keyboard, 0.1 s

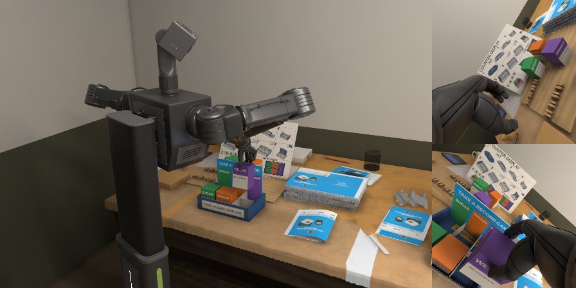R 96 642 1566, -9 100 -1, 52 5 85, 56, tips 12 7 105, 20 76 105, 5 76 105, -8 36 47, -18 35 43. L -189 630 1917, 5 97 24, -82 18 -55, 40, tips 13 -13 104, 20 -65 106, 5 -66 105, -9 -34 55, -18 -33 50. Base. Camera 1672, -1 33 95, 100 3 0

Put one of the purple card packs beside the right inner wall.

R> f1 x15
